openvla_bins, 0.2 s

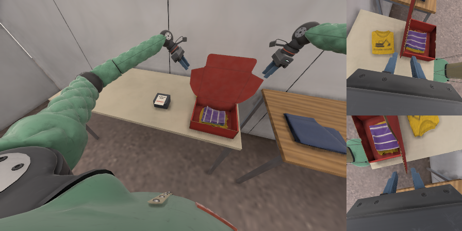R 547 -245 681, -23 58 78, 29 -72 63, 36. L 94 -335 787, 66 62 42, -29 73 -62, 35. Base. Head 17 49. Camera 717, 0 -65 -76

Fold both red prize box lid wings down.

127 133 135 128 128 128 84 134 133 131 128 128 128 82 128 128 128 128 128
